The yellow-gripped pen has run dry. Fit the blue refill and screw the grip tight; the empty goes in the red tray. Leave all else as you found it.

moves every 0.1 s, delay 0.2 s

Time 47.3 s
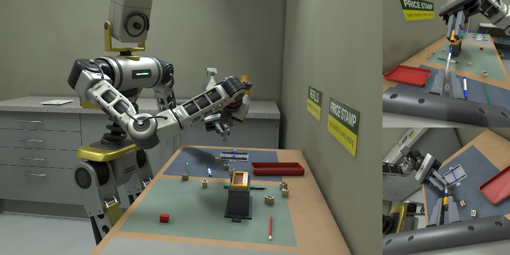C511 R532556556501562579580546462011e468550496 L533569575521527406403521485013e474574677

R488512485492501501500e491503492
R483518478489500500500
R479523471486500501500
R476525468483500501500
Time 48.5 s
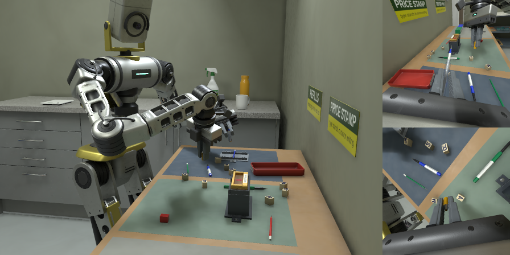C511 R508581522501595531568522430011e443550476 L537570574513534407406535499013e486571678

R478522469485500501500 L515501500507511488500
R481521475487500500500 L516502499506511487500
R487519483491500500500 L516502499505510486500
R493517490495500500500 L515501499505510486500
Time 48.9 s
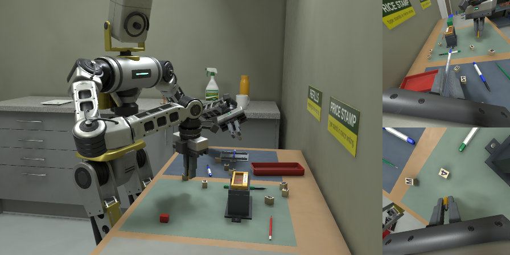C511 R498591508500600507568505427011e434550472 L544571574505543410415550519013e497567676

R497514495 L516501499505511486500
R499512498499500500500 L516501499505511487500
R500508500 L514501500504509488500
R500505501 L512501500503508489500
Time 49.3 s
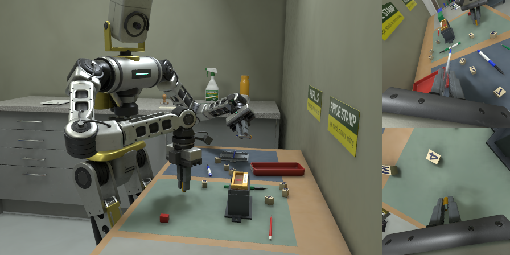C511 R495598504500600500568500427011e431551472 L551571574500549413432563536013e505565672

L508501500502506493500
L505500499501503496500
L503500499501501498500
L501500500
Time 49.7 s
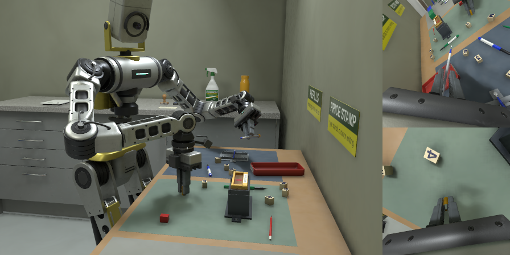C511 R495600504501600500568499427011e431551472 L555572574497553416445570546013e509563670

L500500500500500500500
hold
R500501500500500500519 L500500500
hold
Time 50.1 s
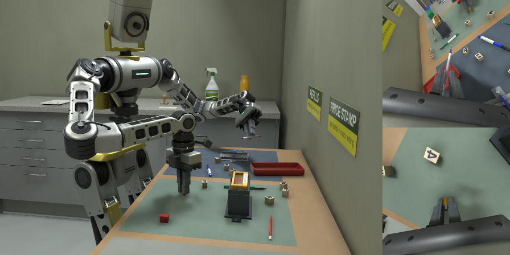C511 R495600504501600500568499427011e431551472 L556572574498554416446570547013e509563670

hold
hold
R500499500
R500496500
R500492500
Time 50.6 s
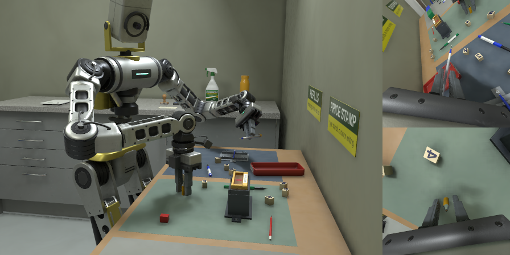C511 R495600504501600500568499427030e431551472 L556572574498554416446570547013e509563670

R500485500
R501478500
R502474502501500500500
R505472505502500499500e510488496
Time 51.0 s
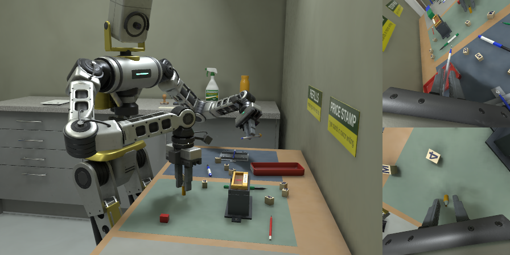C511 R495594504501600500568499427030e432549471 L556572574498554416446570547013e509563670

R511475513503500498500e514487497
R517479521505500496500e519492502 L500500500
R525484530508500494500
R530488535509500493500
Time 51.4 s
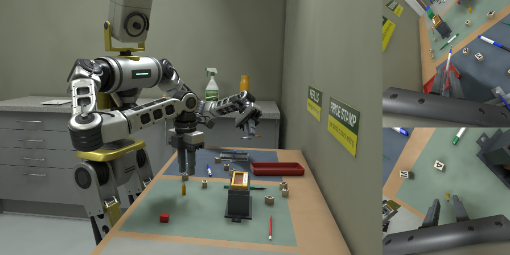C511 R500583509504600504568500427030e437545471 L556572574498554416446570547013e509563670

R533489538510500492500
R533489539510500492500
R533489539510500492500
R533489539510500492500
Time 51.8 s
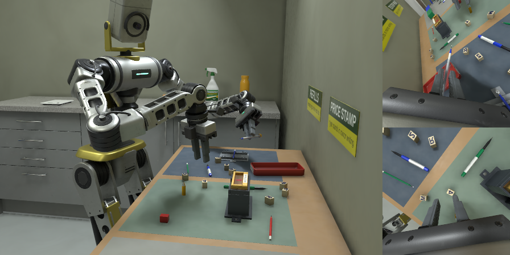C511 R513578526514597519569504427030e448547477 L556572574498554416446570547013e509563670

R533489539510500492500
R533488538510500491500
R530489534509500492500
R525491529508500494500
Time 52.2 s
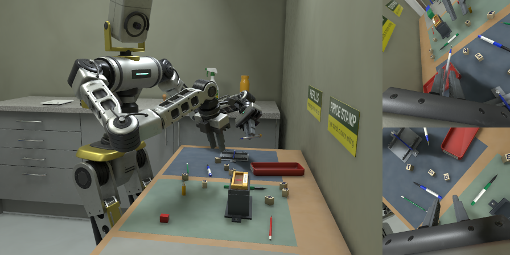C511 R527573543525591533569507428030e458549485 L556572574498554416446570547013e509563670

R517494521506500495500
R510496513
R505498506501500498500
R502499502501500499500
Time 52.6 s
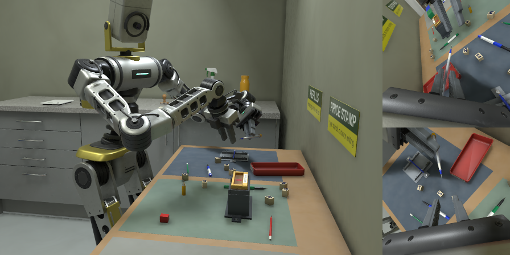C511 R535570553531586541570509429030e463550491 L556572574498554416446570547013e509563670

hold
hold
R502501502500500500490
R506501505
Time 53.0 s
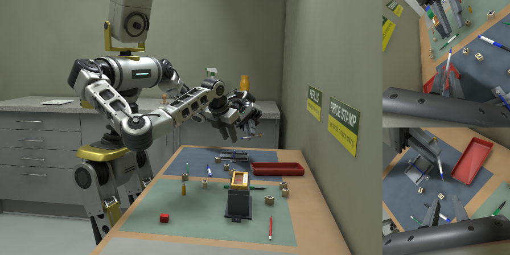C511 R535570553532585542570509429030e464550491 L556572574498554416446570547013e509563670

R512501510
R516502515
R519503518
R520502518
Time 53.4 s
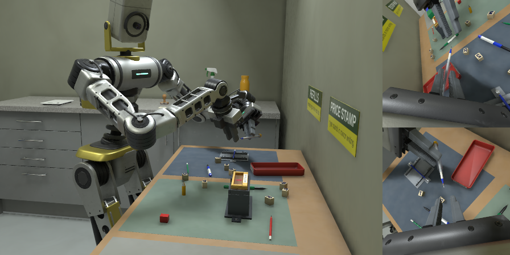C511 R540571557532585542570509429020e468549495 L556572574498554416446570547013e509563670

R517501516
R513501513e510499515
R509501508
R505501504
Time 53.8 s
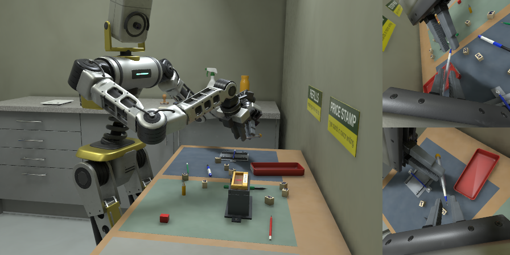C511 R547571564532585542570509429020e473548502 L556572574498554416446570547013e509563670

R502500501
R501500501
R500500501500500500480
R500500500
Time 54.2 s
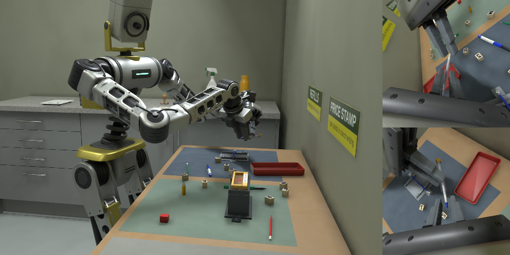C511 R548572566532585542570509429020e474548504 L556572574498554416446570547013e509563670

hold
hold
hold
R497500497
R493499494
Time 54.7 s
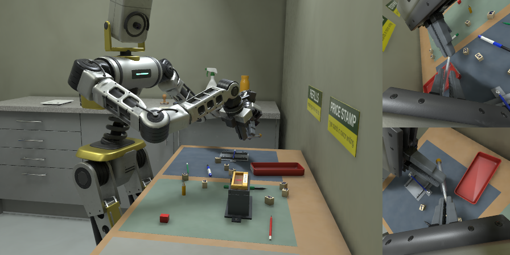C511 R548571566532585542570509429004e474548504 L556572574498554416446570547013e509563670

R488499489
R483499484
R478498479
R475497476
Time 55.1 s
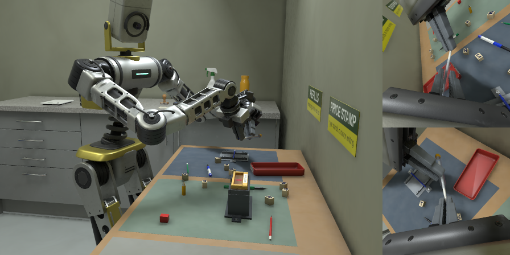C511 R543571561532585541570508429004e471549499 L556572574498554416446570546013e509563670

R474498475
R475499476
R479499478500501500500
R486501482500503500500
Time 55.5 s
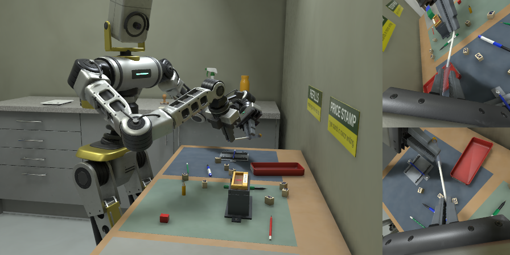C511 R533570550532585542570508429004e461551489 L556572574498554416446570546013e509563670

R500507491500506499500
R516511499499510498500 L501500500
R531516508498514498500 L505497501
R540519513498517498500e522508527 L511493502
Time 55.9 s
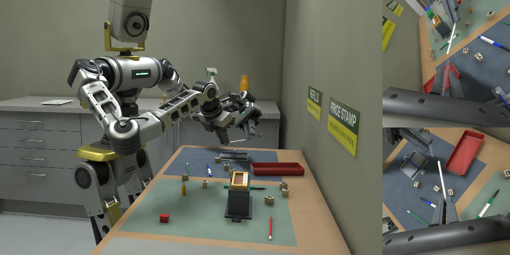C511 R532573546537585538563507423004e457552486 L556572574498554416446570547013e509563670

R545521516498518497500 L520487504
R545521516498518496500 L529481506
R541518514498517497500 L533478507
R535515512498515497500 L532479506
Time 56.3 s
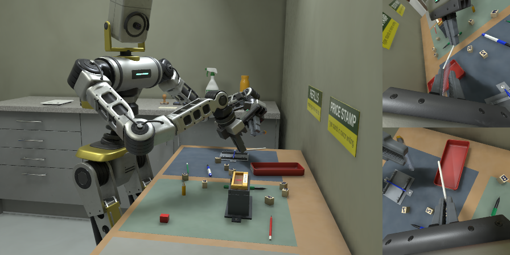C511 R550581552548584525542503409004e467555499 L564567576497554416446570547013e514560667

R524511509498510498500 L523484504
R515507505499506499500 L514490503
R507502502499503499500 L506496501
R502500501 L502499500
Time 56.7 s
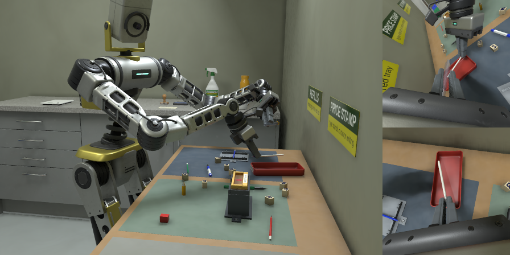C511 R561586556553583515527500404004e473554509 L574560578497554416446570547013e521556663

hold
hold
R501503500
R502508501
R503513502
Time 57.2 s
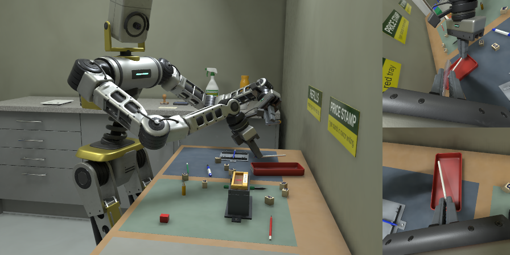C511 R562586557554583514526499403004e473554510 L575559578498554416446570547013e521555663

R504517502
R506519502
R507518503
R507515503
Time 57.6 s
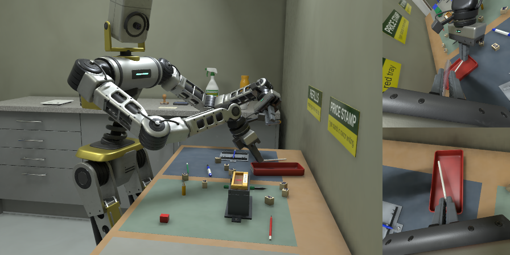C511 R563593557554583514526499403004e473556512 L575559578498554416446570547013e521555663

R506511502
R504507500
R503504501501500500510
hold
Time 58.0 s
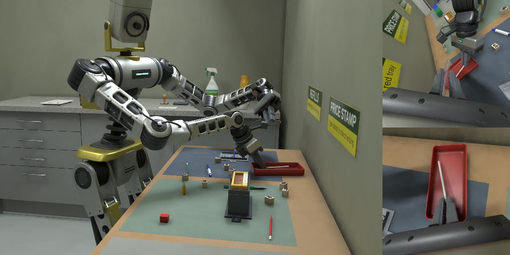C511 R566599558553583514526499403004e474556515 L575559578498554416446570547013e521555663

hold
hold
hold
hold
